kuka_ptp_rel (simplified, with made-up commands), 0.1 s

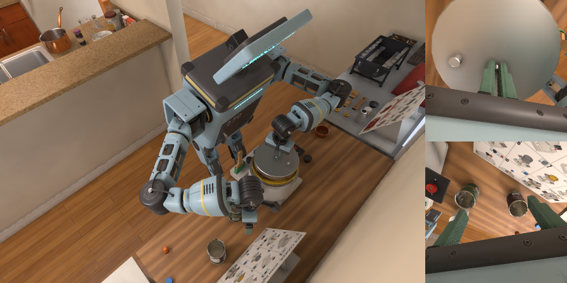R joints 97 61 -69 111 89 -103 5, 440 -320 310, 0 0 -100, 71 -71 0, 100. L joints 103 15 -89 118 86 -92 27, 322 1 251, 0 0 -100, -98 -22 0, 7. Torso joints 474. Base. Camera 651 -603 1209, -49 37 -79, 67 74 -7

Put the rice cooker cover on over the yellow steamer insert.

L: PTP_REL {A1 -0.62, A2 -0.07, A3 -0.64, A4 -0.21, A5 -0.91, A6 0.43, A7 -0.09}
L: GRIP(0.0)
